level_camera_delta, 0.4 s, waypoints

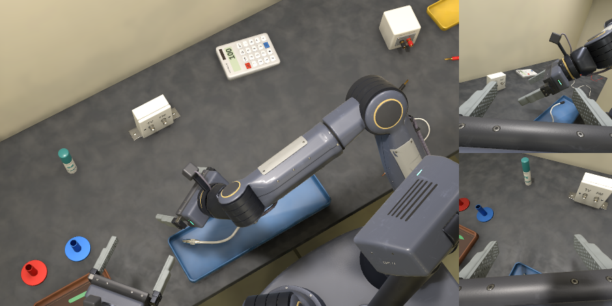R -129 1410 541, -60 71 35, 50 0 86, 110. L -186 1309 385, 36 10 93, 93 -11 -35, 110. Camera 1587, -1 91 41, 100 1 0

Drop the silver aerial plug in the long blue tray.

done
